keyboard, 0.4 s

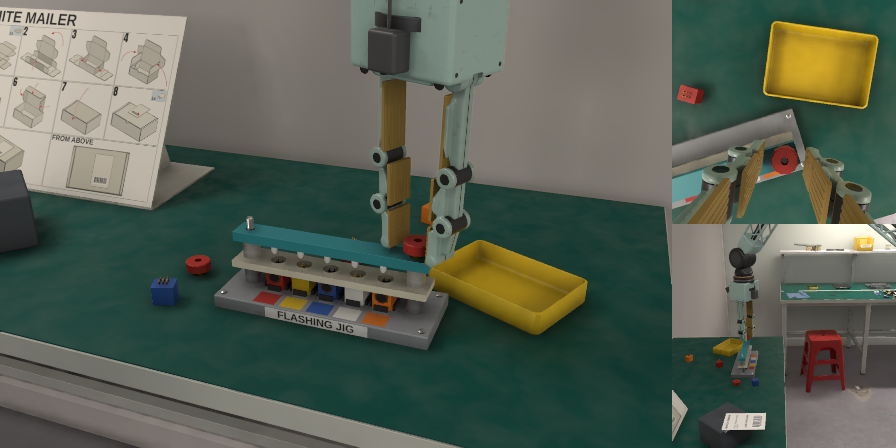R 80 306 643, 0 100 0, 69 0 -72, 46. Camera 416, 0 42 91, 100 1 0

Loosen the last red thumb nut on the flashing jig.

> x29
